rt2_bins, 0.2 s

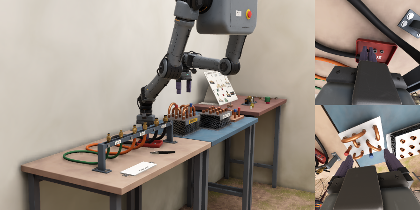R 475 -327 254, 0 0 -100, 0 -100 0, 94. L 429 87 43, 0 0 -100, -92 -40 0, 7. Base. Camera -1072 1828 592, 62 -76 -16, -77 -63 1

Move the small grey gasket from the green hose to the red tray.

0 128 128 128 128 128 128 0 128 128 124 128 128 128 255 128 128 128
